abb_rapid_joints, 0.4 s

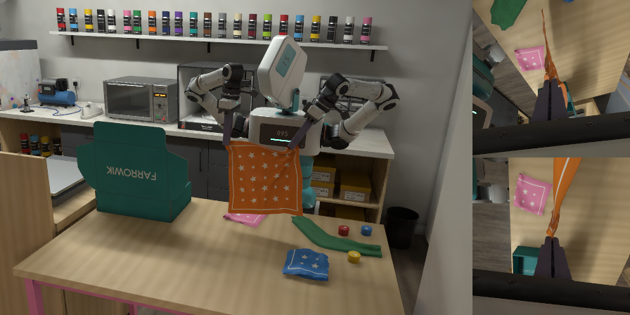R joints 133 26 -100 75 -57 111 -39, 450 -166 351, 0 -7 -100, 100 -1 0, 2. L joints 145 32 -122 81 -24 80 122, 451 82 368, 0 -50 -86, 99 -11 6, 2. Torso joints 328. Base. Camera 1767 224 747, -92 -24 -32, -27 96 4
T_ROB_R: MoveAbsJ [132.8,26.0,-100.2,75.3,-57.1,111.3,-38.8], vmax, fine, tool0;
T_ROB_R: g_MoveTo 1.9;
T_ROB_L: MoveAbsJ [144.7,31.7,-121.9,81.3,-23.5,79.7,122.4], vmax, fine, tool0;
T_ROB_L: g_MoveTo 1.9;
Set_torso [327.8];
Set_base [0.0,0.0,0.0];

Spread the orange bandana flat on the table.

T_ROB_R: MoveAbsJ [136.1,23.0,-104.7,72.5,-56.7,112.8,-42.5], vmax, fine, tool0;
T_ROB_R: g_MoveTo 0.0;
T_ROB_L: MoveAbsJ [145.3,32.5,-123.8,83.1,-22.3,77.1,128.7], vmax, fine, tool0;
T_ROB_L: g_MoveTo 0.0;
Set_base [0.1,0.0,0.0];
